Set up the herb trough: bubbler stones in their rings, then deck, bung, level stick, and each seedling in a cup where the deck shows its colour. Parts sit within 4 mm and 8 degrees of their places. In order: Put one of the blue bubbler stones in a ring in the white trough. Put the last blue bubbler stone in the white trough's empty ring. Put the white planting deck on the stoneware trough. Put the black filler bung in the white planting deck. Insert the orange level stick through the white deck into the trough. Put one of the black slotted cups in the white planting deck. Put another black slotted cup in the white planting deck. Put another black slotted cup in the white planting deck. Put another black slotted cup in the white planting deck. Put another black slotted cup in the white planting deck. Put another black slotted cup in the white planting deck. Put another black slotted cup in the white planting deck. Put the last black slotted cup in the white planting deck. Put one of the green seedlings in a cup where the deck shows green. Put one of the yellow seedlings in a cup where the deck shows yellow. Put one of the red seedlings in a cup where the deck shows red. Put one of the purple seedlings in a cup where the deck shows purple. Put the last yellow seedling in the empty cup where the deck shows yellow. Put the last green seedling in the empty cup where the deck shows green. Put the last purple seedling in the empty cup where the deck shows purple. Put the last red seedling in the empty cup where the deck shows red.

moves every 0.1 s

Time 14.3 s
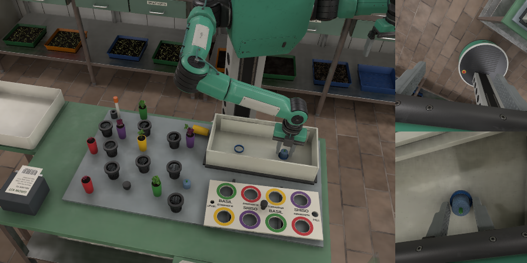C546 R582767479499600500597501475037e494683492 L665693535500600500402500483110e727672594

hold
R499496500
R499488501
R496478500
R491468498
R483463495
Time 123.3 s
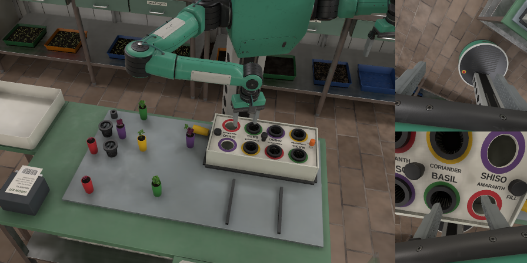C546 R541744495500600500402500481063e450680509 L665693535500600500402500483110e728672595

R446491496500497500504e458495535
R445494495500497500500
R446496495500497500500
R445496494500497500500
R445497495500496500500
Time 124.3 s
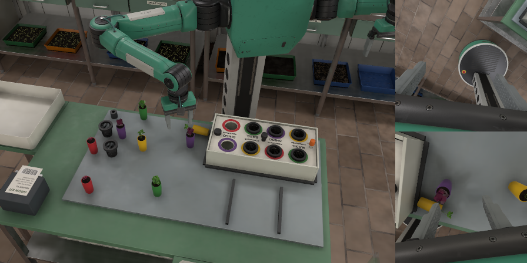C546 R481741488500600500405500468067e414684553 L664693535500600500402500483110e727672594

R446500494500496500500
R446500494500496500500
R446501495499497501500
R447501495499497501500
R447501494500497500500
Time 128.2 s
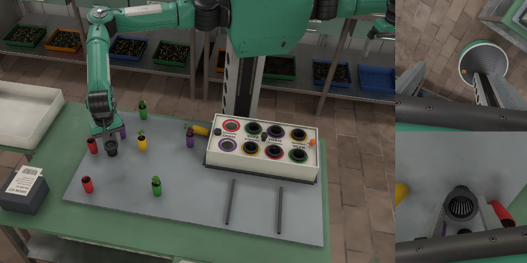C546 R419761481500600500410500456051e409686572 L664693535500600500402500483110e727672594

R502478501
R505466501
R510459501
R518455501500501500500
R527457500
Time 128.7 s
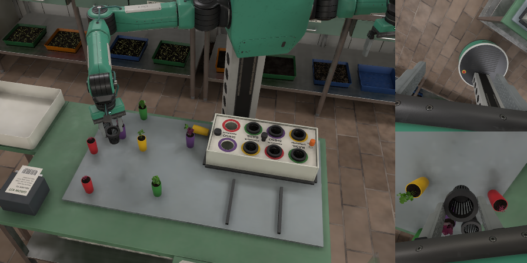C546 R425741481500600499410500457051e408685573 L664693535500600500402500483110e727672594

R537465499500502500500
R544474499501503500500
R549483499501503500500
R553490499500504500500
R554495499500505500500
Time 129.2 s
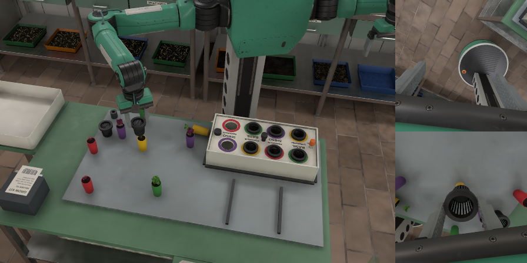C546 R451730480500600500407500463051e410685564 L664693535500600500402500483110e727672594

R554497499500505500500
R553498499500504500500e511496470 Le500501499
R553499499500504500500
R554499498500505500500
R553502499500505500500
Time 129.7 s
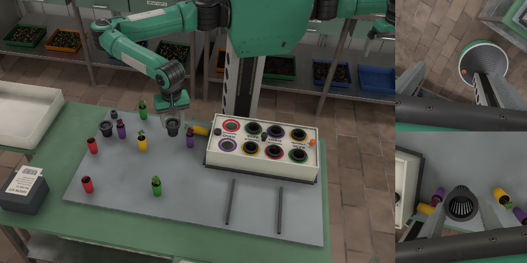C546 R481730478499600500404499472051e417684547 L664693535500600500402500483110e727672594

R553502499500505500500
R553503499500505499500
R553504498500504499500e526498462
R552505498500504500500e529497462
R550505499500503500500e530500464
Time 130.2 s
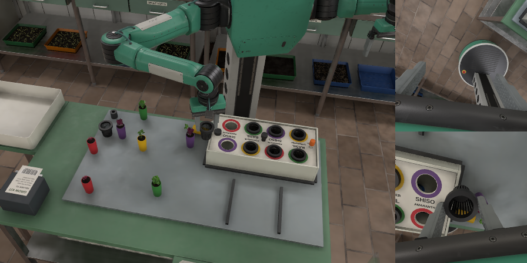C546 R511733477499600500402499480051e430683527 L664693535500600500402500483110e728672594

R547506499500503500500e529501468
R539507499
R530508500499501500500
R517509500
R506509501500501499500
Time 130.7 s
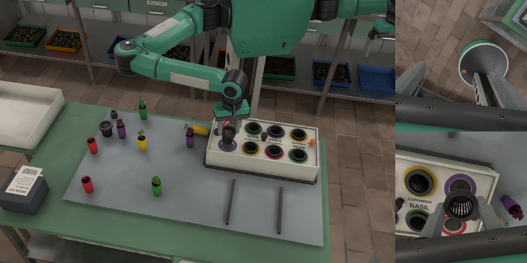C546 R528738476499600500401499483051e443684514 L665693535500600500402500483110e727672594

R501506501
hold
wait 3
R499499501
R498499501
hold
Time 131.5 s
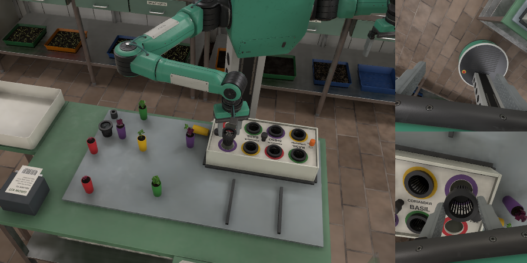C546 R528739476500600500401500483051e443685514 L665693535500600500402500483110e727672594

hold
hold
R500504500
R500509499
R500513500
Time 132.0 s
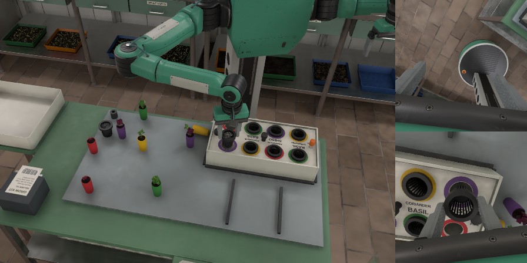C546 R527742476500600500401500483051e443686514 L665693535500600500402500483110e727672594

R499515500
R499517501
R500518501
R500515501
R500512501
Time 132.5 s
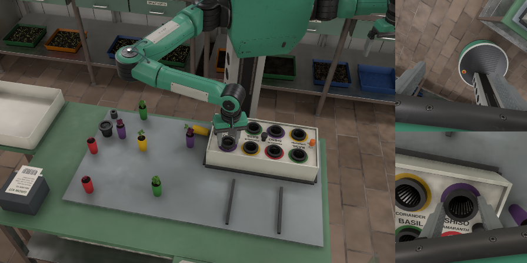C546 R527751476500600500401500483051e443690514 L664693535500600500402500483110e727672594

R499507501
R499503501
hold
R500500501
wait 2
R500500501500500500512
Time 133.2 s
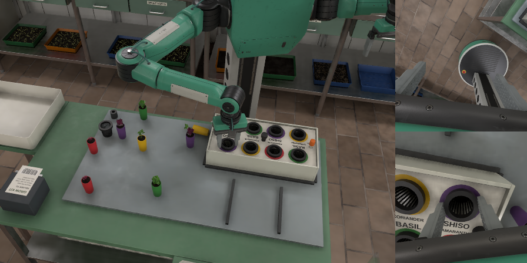C546 R527753476500600500401500483051e443691514 L664693535500600500402500483110e727672594

hold
hold
hold
R499497501
R497489501
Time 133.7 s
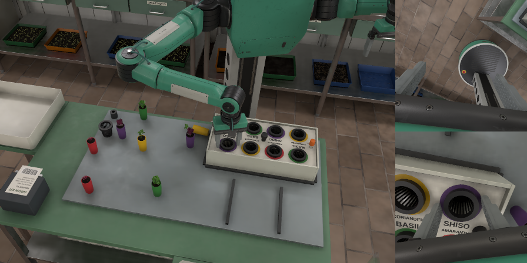C546 R527752476500600500401500483063e443691514 L665693535500600500402500483110e727672594

R493481502
R482477506500499500500
R470476510
R458480512500498500500e472489528
R451485514500498500504
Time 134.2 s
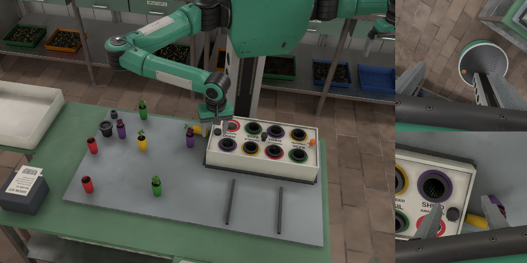C546 R512741480500600500402500481063e433686524 L664693535500600500402500483110e727672594

R449490515500498500500
R448492515500497500500
R448494514500497500500
R448494514500497500500
R449494515501497500500
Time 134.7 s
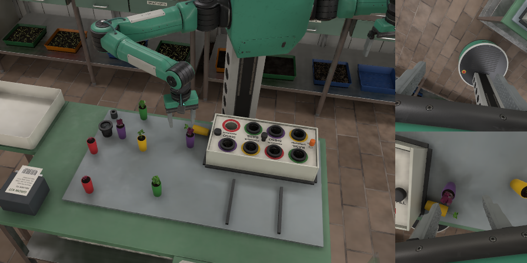C546 R486737486500600499403500476067e416685549 L664693535500600500402500483110e727672594

R448494515501497500500
R449494514500497500500
R449494514500497500500
R449494515500497501500
R448494515500497501500
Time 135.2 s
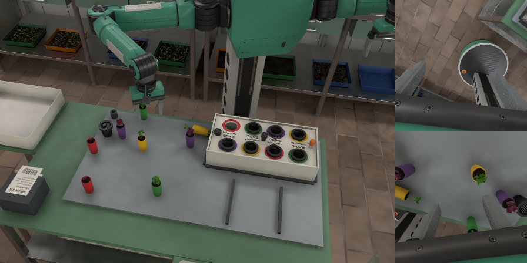C546 R454734495500600500405500470067e408685574 L664693535500600500402500483110e727672594

R448494514500497500500
R448495514500497500500e497503533 Le500500499
R449497514499497500500
R449500514499497500500
R452508514500498501500
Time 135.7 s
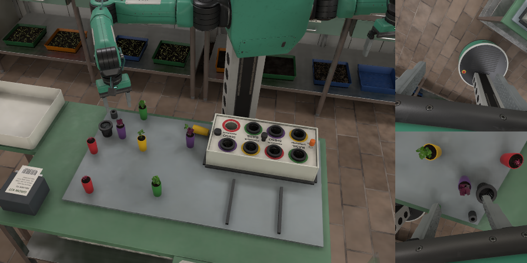C546 R424733502500600500407500464067e407685593 L664693535500600500402500483110e727672594

R457516512500498501500
R468525509e500501511
R476533507e499501507
R486533504e499500502
R493530503e499500499
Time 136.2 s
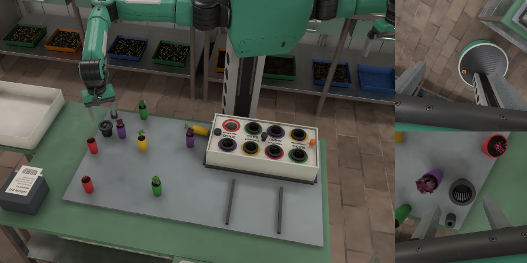C546 R410748506500600500407500463067e407685599 L664693535500600500402500483110e727672594

R498522502
R500514501
R501506501
hold
hold
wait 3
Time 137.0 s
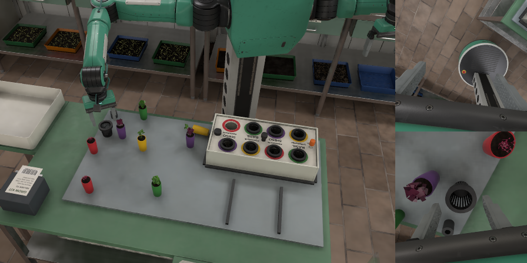C546 R410755506500600500407500463067e407685598 L664693535500600500402500483110e727672594

R502498501
hold
hold
hold
R500505501
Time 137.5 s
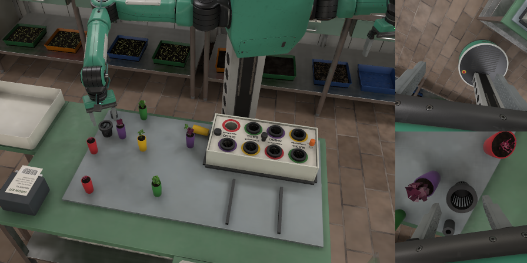C546 R410755506500600500407500463067e407685598 L664693535500600500402500483110e727672594

R500511501
R500512501
R500511501
R501507501
R501503501
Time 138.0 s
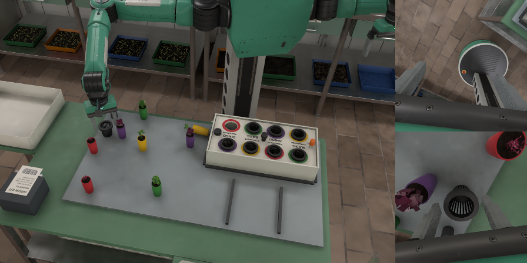C546 R410761506500600500407500463067e407685597 L664693535500600500402500483110e727672594

hold
hold
R500499501500500500482
hold
R501499501
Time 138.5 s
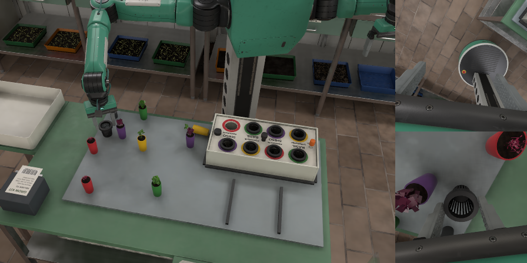C546 R410761506500600500407500463054e407684597 L664693535500600500402500483110e727672594

hold
hold
hold
R500489501
R500477501
R501465501e499503505
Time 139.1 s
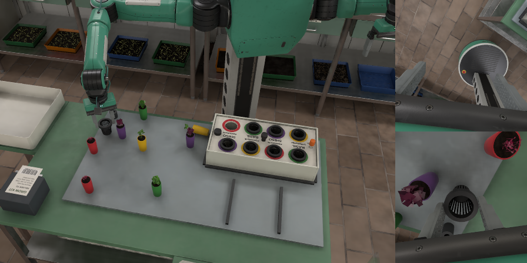C546 R410757506500600500407500463052e407684598 L664693535500600500402500483110e727672594

R502456502e500504505
R505450502e499502502
R510449501e499501498
R519455500e499501494
R527463500e499501490
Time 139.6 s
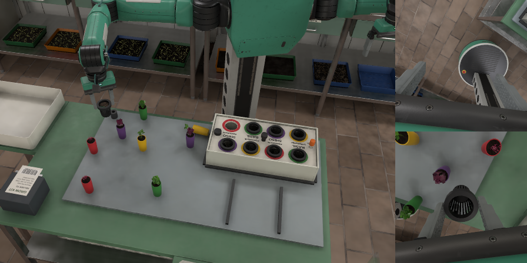C546 R414732506500600500407499463052e407686599 L664693535500600500402500483110e727672594

R538472500500501500500
R546482499500502500500
R551492499501502500500
R553500499501503499500
R555504498500503499500
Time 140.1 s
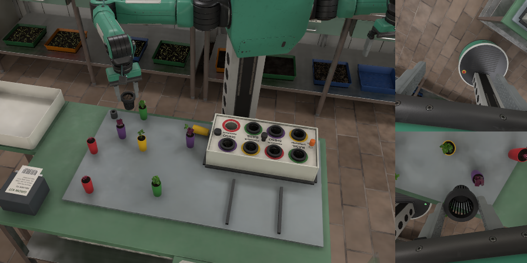C546 R440724505499600500406499467052e407685590 L664693535500600500402500483110e727672594

R555505498500503500500
R554505499500503500500
R554505499500503500500
R554505499500503500500
R554505498500503499500
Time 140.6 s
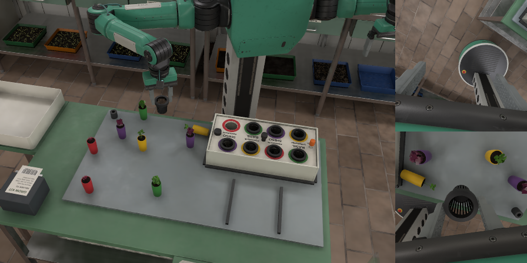C546 R470727504499600500404499472052e409684572 L664693535500600500402500483110e727672594

R553506498500503499500
R553506498500503500500e515498451 Le500501499
R554505498500504500500
R554504499499503500500
R553506499500503500500
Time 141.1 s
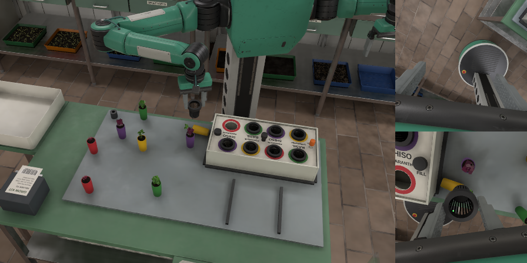C546 R500730502499600500402499478052e418684545 L664693535500600500402500483110e727673594

R553506498500503499500e533499449
R551507498500502499500
R548507499499502500500
R540508499
R530508500
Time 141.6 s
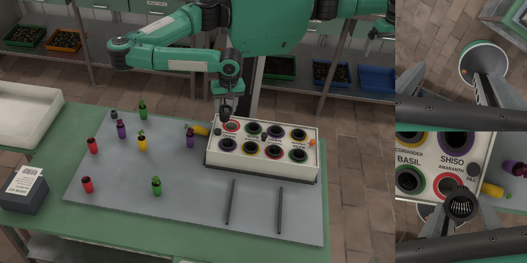C546 R528735501499600500402499482052e437685520 L665693535500600500402500483110e727673594

R517509500
R507509501500501499500
R501505501
hold
hold
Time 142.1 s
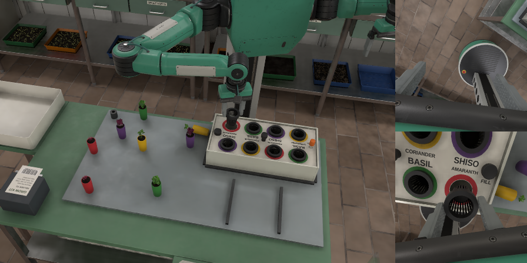C546 R533739501500600500401500483052e441687516 L665693535500600500402500483110e727673594

hold
hold
R499500501
R498500501
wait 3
R500505501
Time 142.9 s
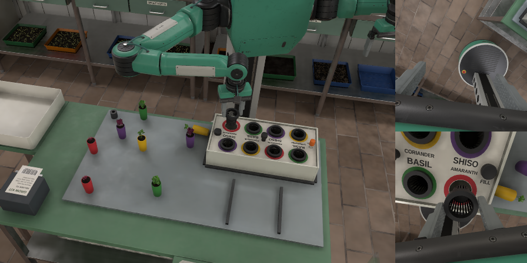C546 R532739501500600500401500483052e441687516 L665693535500600500402500483110e727673594

R500510500
R500515500
R500518501
R500518501e502505499
R500516501
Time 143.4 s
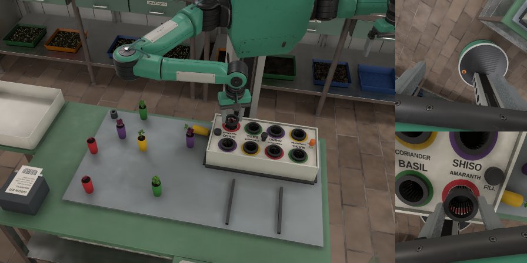C546 R532747500500600500401500483052e441690516 L664693535500600500402500483110e727673594

R499514501
R499511501
R499507501
R500503501
hold
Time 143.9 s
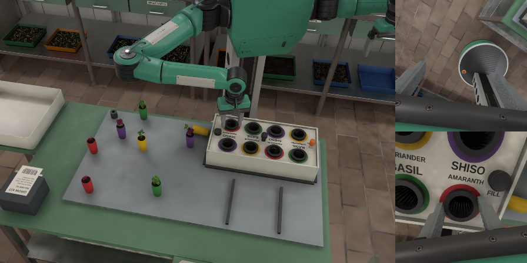C546 R532753501500600500401500483052e441692516 L664693535500600500402500483110e727673594

hold
hold
R499500501500500500511
hold
hold
hold
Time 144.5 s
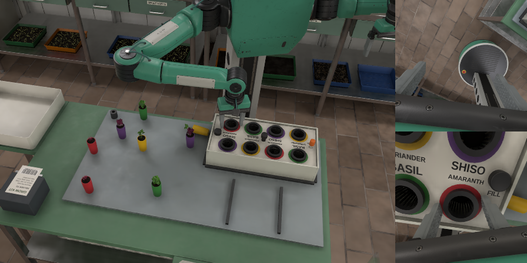C546 R532753501500600500401500483063e441693516 L665693535500600500402500483110e727673594

R499495501
R497486501
R489480503
R478478505
R466481506
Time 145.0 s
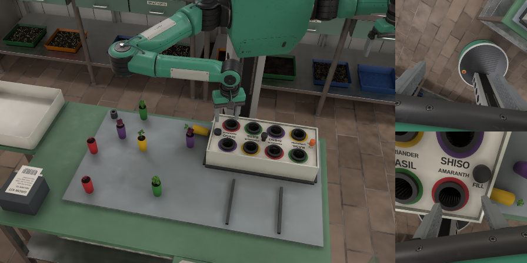C546 R526745502500600500401500483063e436689520 L665693535500600500402500483110e727673594

R455486508
R450490510500500500497
R450494511
R450496511500500500497
R450497513
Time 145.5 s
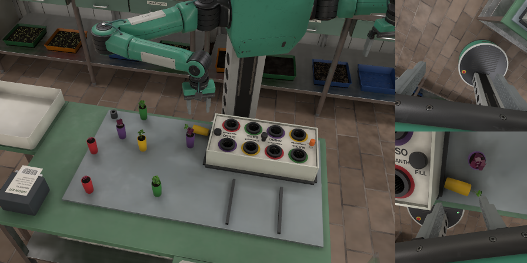C546 R498740507500600499401500483057e417687547 L664693535500600500402500483110e728673594

R450498515500500501497
R452499516
R453500517500500500497
R453501519e489497559
R452501521500500500497e494499559
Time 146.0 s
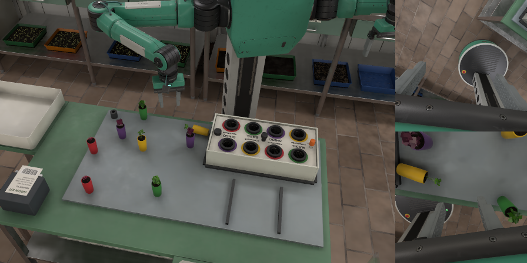C546 R473741515500600499401500483051e407684581 L664693535500600500402500483110e727673594

R453500522e498500558
R455501522
R459503522
R465504519
R471505516
